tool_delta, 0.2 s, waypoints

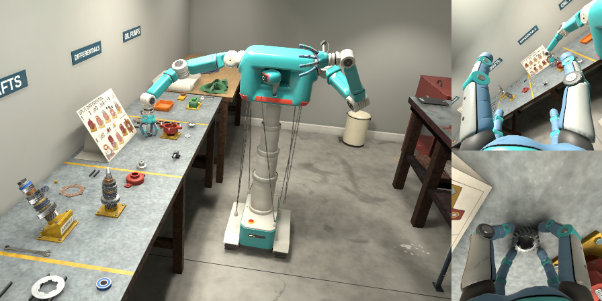R -406 942 2144, 0 100 0, 98 0 -20, 55, tips 0 -34 123, 34 0 123, 0 34 123, -34 0 123. L 390 391 1866, -98 14 15, 13 -12 98, 126, tips 0 73 123, 73 0 123, 0 -73 123, -73 0 123. Base. Camera 957, 3 43 90, 100 -6 0

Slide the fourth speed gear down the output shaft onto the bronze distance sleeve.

R500500500500500500482t500507500i492500500m500492500r507500500 L500500500 B500500500
